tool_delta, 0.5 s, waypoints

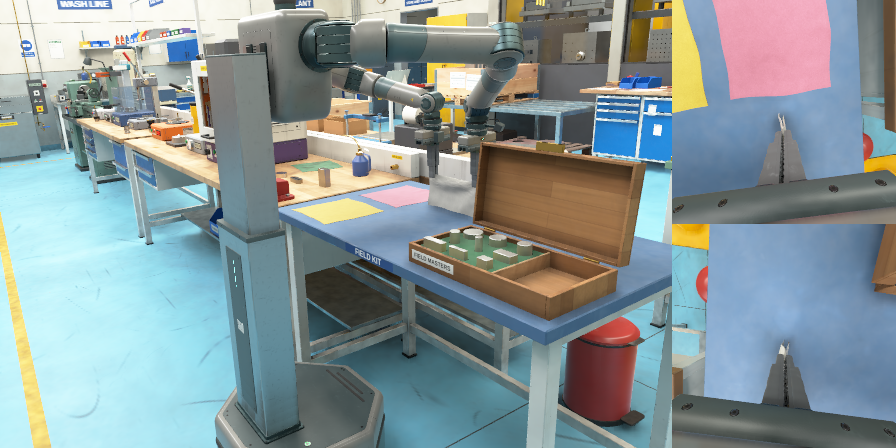R 448 444 1811, 2 100 2, -85 3 -53, 3. L 333 444 1991, 3 100 2, 85 -3 53, 2. Base. Camera 566, -2 30 96, 100 5 0

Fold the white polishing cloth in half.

R501540528512501500499 L500460527488500500498 B500500500
